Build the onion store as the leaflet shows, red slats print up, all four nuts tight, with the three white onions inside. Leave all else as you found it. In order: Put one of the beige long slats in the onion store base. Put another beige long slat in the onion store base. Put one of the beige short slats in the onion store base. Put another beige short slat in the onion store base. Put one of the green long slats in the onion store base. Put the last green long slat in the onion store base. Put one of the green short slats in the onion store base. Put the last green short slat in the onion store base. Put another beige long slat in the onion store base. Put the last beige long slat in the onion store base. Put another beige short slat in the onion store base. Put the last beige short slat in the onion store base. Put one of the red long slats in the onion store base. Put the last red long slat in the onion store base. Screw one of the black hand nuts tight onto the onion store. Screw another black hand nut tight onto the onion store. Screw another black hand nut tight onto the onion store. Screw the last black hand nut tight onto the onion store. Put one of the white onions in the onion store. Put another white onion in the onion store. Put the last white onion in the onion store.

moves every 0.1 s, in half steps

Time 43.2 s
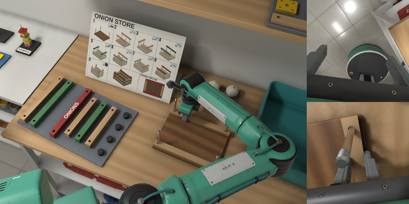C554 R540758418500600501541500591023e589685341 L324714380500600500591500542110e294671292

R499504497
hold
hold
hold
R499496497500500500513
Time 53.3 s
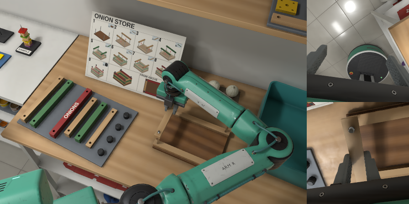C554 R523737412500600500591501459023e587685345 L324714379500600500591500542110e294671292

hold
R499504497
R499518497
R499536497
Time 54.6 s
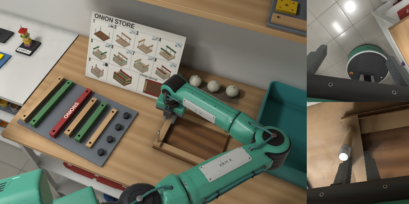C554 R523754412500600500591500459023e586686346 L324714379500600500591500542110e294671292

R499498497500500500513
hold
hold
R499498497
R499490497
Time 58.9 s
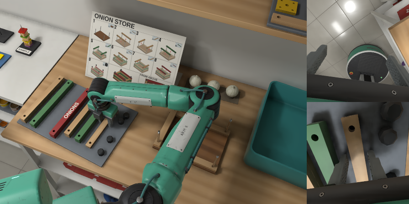C554 R457759411500600500589500454036e545692388 L324714379500600500591500542110e294671292

hold
hold
hold
R501490498
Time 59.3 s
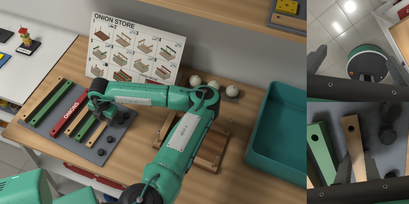C554 R457759412500600500589500454023e545692388 L324714379500600500591500542110e294671292

R501474498
R503450497
R510428498e508470497
R531418494e524466487
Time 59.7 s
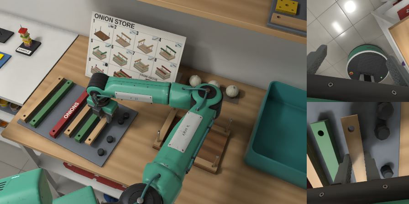C554 R458751411500600500589500454023e547688387 L324714380500600500591500542110e294671292

R558420489e548470471
R582432485e567480454
R595442484e574482444
R600452484499498502500
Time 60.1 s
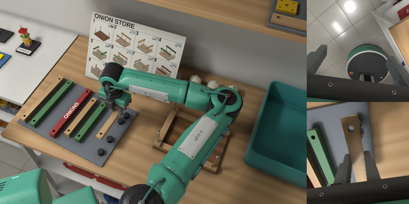C554 R470737409500600501589501454023e560683378 L324714379500600500591500542110e294671292

R602460483
R605466482
R607470483500500500500
R607474483
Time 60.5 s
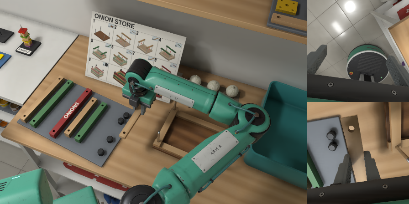C554 R495729406498600500589502455023e577683361 L324714379500600500591500542110e294671292

R607478483502498501500
R608482481
R608486481
R609490482500498500500
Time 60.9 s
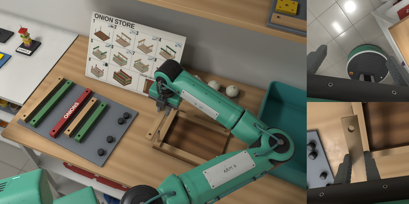C554 R515726403498600501590503456023e588684342 L324714379500600500591500542110e294671292

R609494482
R609496482e527514418
R609496482502500501500e520516421
R608498481e517514424
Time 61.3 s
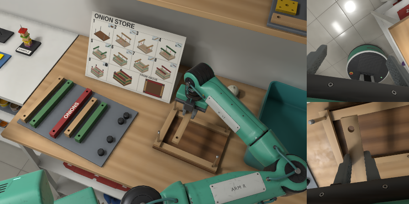C554 R541725399497600502590504457023e595687324 L324714379500600500591500542110e295671292

R608500481500498500500e513510429
R605502482500498500500
R597504485
R579508486
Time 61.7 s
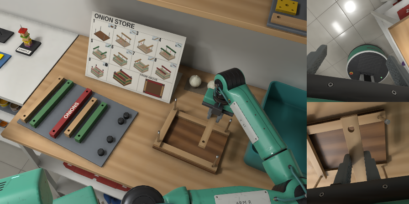C554 R563726396496600502591504458023e597689310 L324714379500600500591500542110e294670292

R555508490
R532506493
R511502494500498500500
hold
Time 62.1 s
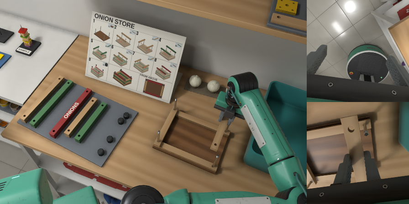C554 R571728394496600502591504458023e597688305 L324714380500600500591500542110e294670292

hold
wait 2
R496498498
hold
hold
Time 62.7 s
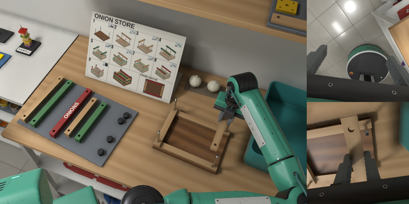C554 R571728394496600502591504459023e597688306 L324714380500600500591500542110e294670292

hold
R501498487
R505500480
R511502472
R511502470
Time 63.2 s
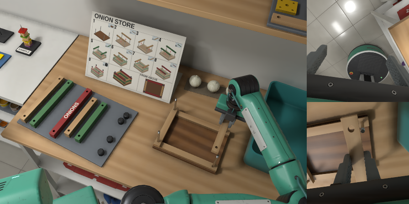C554 R572729391496600502591504459023e597689302 L324714380500600500591500542110e294670292

R510500474
R504500482
R502504490
R500508496
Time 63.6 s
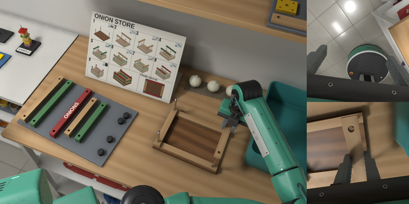C554 R574730388496600502591504459023e597689298 L324714379500600500591500542110e294670292

R499512497
R499514497
R499514497497500503500e500508504
R501512498493500506500
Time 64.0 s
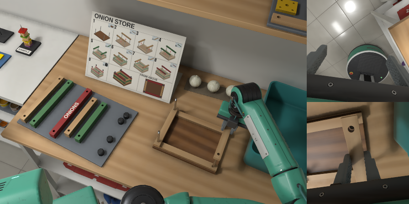C554 R574733388495600501591504458023e597689298 L324714379500600500591500541110e294670292

R501514498
R499518497498500499500
R497516497503500493500
R497510497505500489500
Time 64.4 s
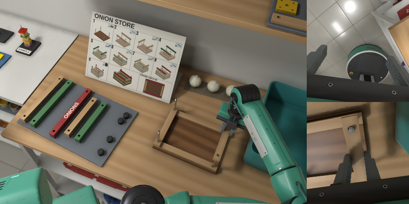C554 R574737388496600499591503458023e597689299 L324714380500600500591500542110e294670292

R497504497504500491500
hold
hold
R499510497e499512506
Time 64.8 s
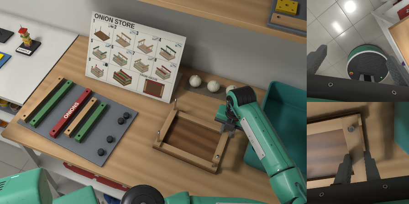C554 R574737388500600501591500458023e597689298 L324714380500600500591500542110e294670292

R499526497e499510506
R497548497e499506506
R497558497e499498506
R497560497500500500500e499502506
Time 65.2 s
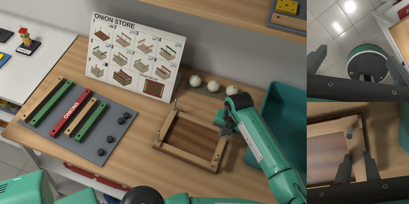C554 R574747388500600500591500458023e597690298 L324714380500600500591500542110e295671292

R497548497e499504506
R497534497e500500504
R499520497
hold
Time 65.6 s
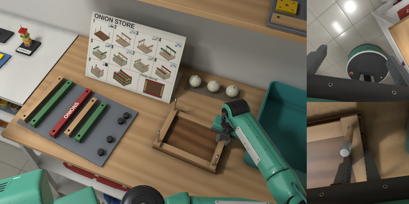C554 R574755388500600500591500458023e597690299 L324714380500600500591500542110e294671292

hold
hold
R497500497500500500513
hold
